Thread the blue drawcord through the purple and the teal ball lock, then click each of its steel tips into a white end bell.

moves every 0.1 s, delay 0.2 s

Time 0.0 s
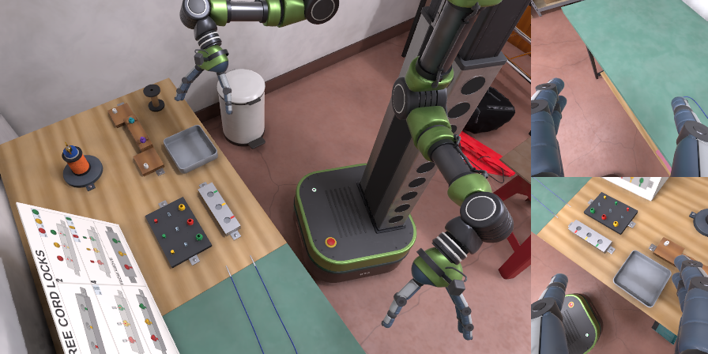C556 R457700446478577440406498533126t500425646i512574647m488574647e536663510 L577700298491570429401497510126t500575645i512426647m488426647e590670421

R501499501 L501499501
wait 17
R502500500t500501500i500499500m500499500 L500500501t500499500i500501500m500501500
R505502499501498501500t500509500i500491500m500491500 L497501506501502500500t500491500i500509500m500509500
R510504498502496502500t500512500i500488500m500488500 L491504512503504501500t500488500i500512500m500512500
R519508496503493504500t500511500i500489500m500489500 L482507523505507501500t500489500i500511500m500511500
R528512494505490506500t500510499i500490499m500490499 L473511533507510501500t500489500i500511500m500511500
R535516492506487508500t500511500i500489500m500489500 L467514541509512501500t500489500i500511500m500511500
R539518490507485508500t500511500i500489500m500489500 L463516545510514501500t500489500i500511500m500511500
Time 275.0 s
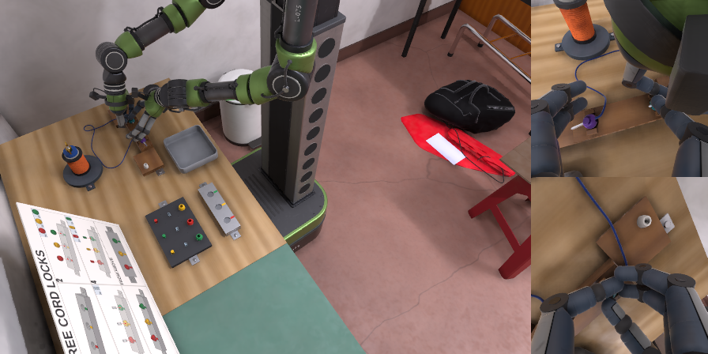C556 R387746474494597525504475597000t500496629i512503631m488504632e457663527 L395739458427564476476510597080t500549646i512452646m488452646e515664434

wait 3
Ri500497498m500496497
Rt500502498i500498498m500497497 Lt500501499
Rt500498499i500502499m500501498
Rt500494501i500506500m500505499
Rt500493501i500506500 Lt500501500
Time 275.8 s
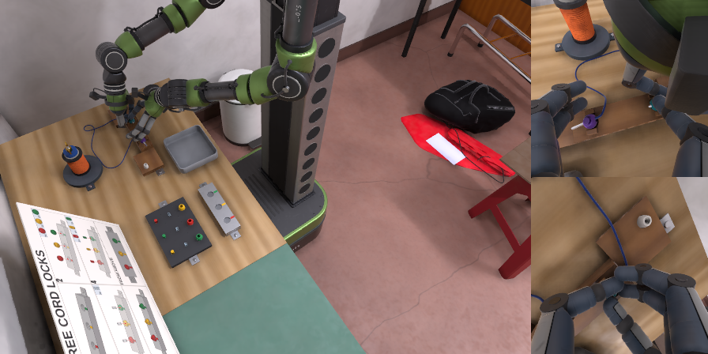C556 R387746474494597525504475597000t500496628i512504631m488504631e457663527 L395739458427564475476510597081t500550645i512452646m488452646e515664434

Rt500493502m500505500 Lt500500501
Rt500493502
Rt500493503m500501500
Rt500493503 Lt500499500
Rt500493504 Lt500499500
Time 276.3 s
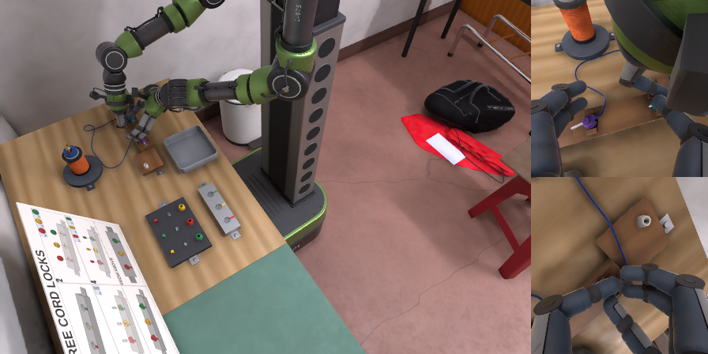C556 R387746474494597525504475597001t500492627i512510631m488510631e457663527 L395739458427564475476510597081t500550646i512452646m488452646e515664434

R501501500498501500500t500493504 L501500499
R500502501494504499500t500492504 Lt500499500
R499503503489506499500
R497503505485508498500t500492505 L501500499
R496504507483509498500t500492505 L501500499t500499500
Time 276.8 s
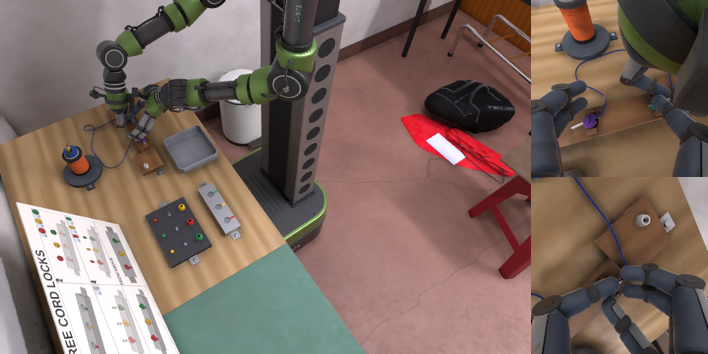C556 R387746474496598520507481598002t500490628i512510631m488510631e458663528 L396739458427564475476510597080t500549645i512452646m488452646e515664434

R496504507485508498500 L501500499
R497503507489506499500
Rt500497502
R499501503497502500500
Rt500500501
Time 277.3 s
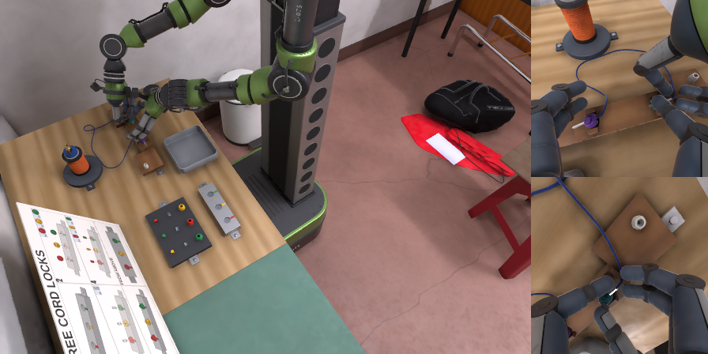C556 R385747476500600501517499599008t500484631i512510631m488510631e462663528 L396739458427564475476510597080t500549645i512452646m488452646e515664434

Rt500501500
R500501501t500502500
Rt500503500
Rt500503499
Rt500503499
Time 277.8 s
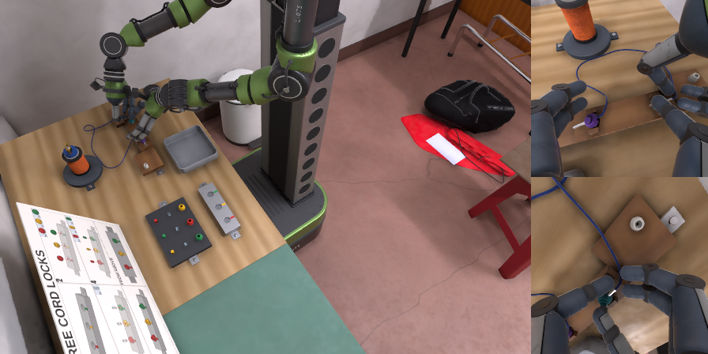C556 R385747476500600499517501598006t500486631i512510631m488510631e462663528 L396739458427564475476510597079t500549645i512452646m488452646e515664434

Rt500506499i500496500m500496500
R501499500t500507499i500495500m500495500
R501498500i500495500m500495500
R501497500t500502498i500498499m500499499
Rt500505497i500497498m500497498 Lt500501500
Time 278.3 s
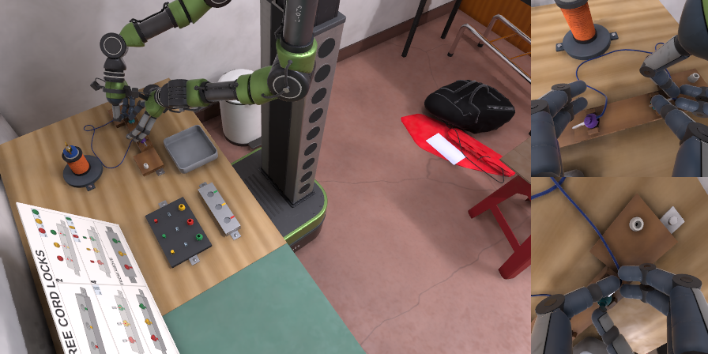C556 R385747476500600500517500598000t500494630i512506631m488506631e462663528 L396739458427564475476510597079t500549645i512452646m488452646e515664434

Rt500507495i500494497m500494497
Rt500508495i500494497m500493497
R501499500m500494497
hold
hold
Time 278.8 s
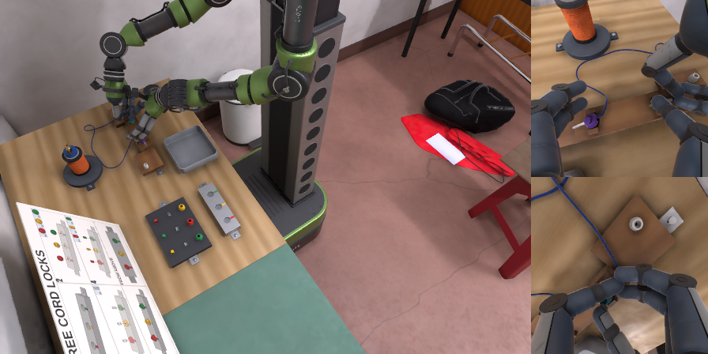C556 R385746476500600500517500598000t500496628i512503629m488504630e463663528 L396739458427564475476510597080t500549645i512452646m488452646e515664434

L501501500
L501502500
L501504500t500500501
L501505500
hold
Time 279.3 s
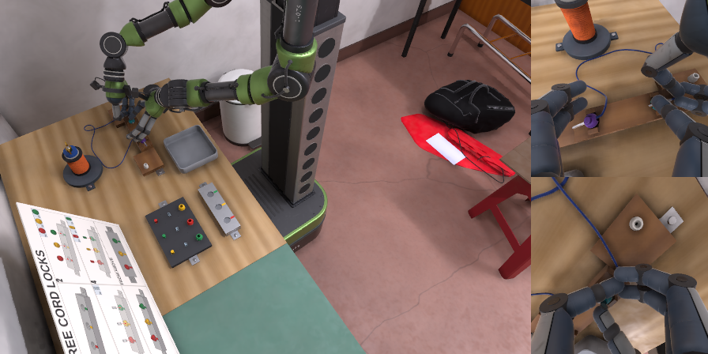C556 R385746476500600500517500598000t500496628i512503629m488504630e463663528 L396739458427564475476510597080t500549645i512452646m488452646e515664434

hold
R502500498
R503500496 Lt500501500
R505500494
R505500493 L501502499t500501499
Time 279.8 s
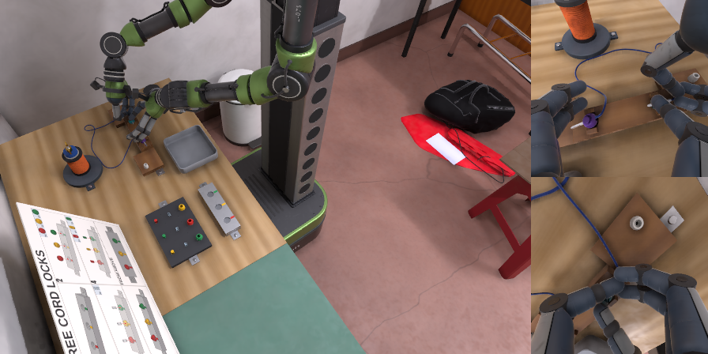C556 R385746476500600500517500598000t500496628i512503629m488504630e463663528 L396739458427564476476509597079t500549646i512452646m488452646e515664434

R505500493 L501500499
L502496499
R502500497 L507492499
L513490498
L516490499
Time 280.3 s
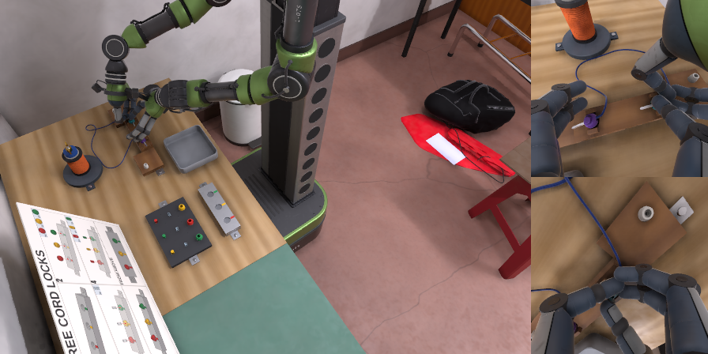C556 R387747473500600500517500598000t500496628i512503629m488504630e463663529 L396739457427564475476510597080t500549645i512452646m488452646e516664433

Rt500504498i500497499m500496498 L516492499
Rt500502499i500499499m500498499 L512495499
hold
Ri500499499
hold
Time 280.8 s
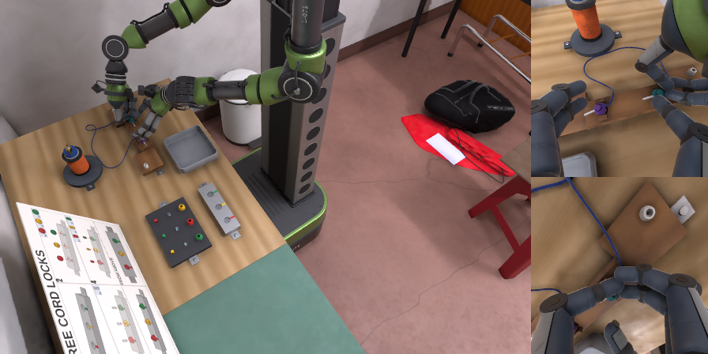C556 R387746473500600500517500598000t500496628i512504630m488505630e462663529 L401736457428564475476510597080t500549645i512452646m488452646e522663432

hold
Rt500501499m500499499 L501500501500500499500t500491494i500509493m500509493
Rt500496500i500503500m500503500 L500500501500501499500t500487489i500512489m500512489
Rt500491501i500508501m500508500 L500499501500502498500t500485485i500514485m500514485
Rt500490501i500510501m500509501 L499499501500503496500t500488489i500512490m500511490
R501498501t500490502 L499499501500503495500t500489494i500511494m500511494
R500496501t500490503 L498499501500503495500t500489498i500510498m500510498
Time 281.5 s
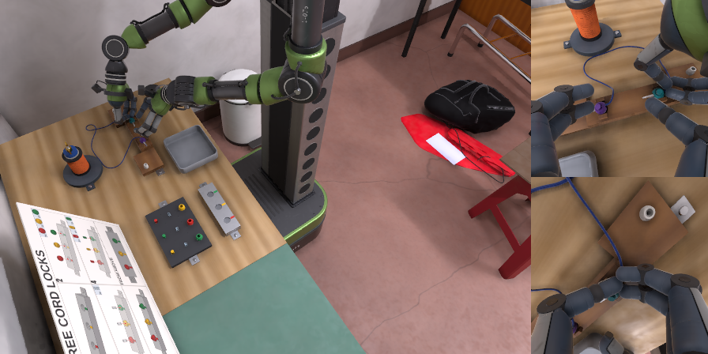C556 R387747473500600500517500598001t500492627i512510630m488510630e463663529 L401736457429566477478511597048t500533631i512468632m488468632e522663432

R499491502t500490503 L499500501500503495500t500487499i500513499m500512499
R498487503500498501500t500492503 L499499501500504495500t500488500i500512500m500512500
R498484504498496503500t500494502 L499499501501504495500t500499500i500501500m500501500
R498483505496492505500t500501500 L498499502501504494500t500496498i500502499m500503499
R500487506494488508500t500504499 L498499502500504494500t500498500i500502500m500502500
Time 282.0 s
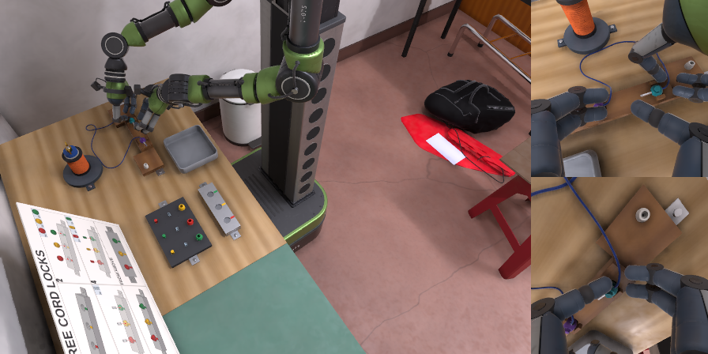C556 R386744474499600499516501599015t500481630i512514631m488514631e464663529 L401736458432571480483512598018t500518630i512483631m488483631e519664433

R500491506492485510500 L498499502500504494500t500495498i500504499m500504499
R500494505491483512500 L499500502500504495500t500494497i500505498m500505498
R500495504491482513500 L499500502500504495500t500500501i500500501m500500501
R500495504491481513500t500501500 L499500501500503495500t500499500i500501500m500502500
R500495504492481513500 L499499501500503494500t500500502i500501501m500501501
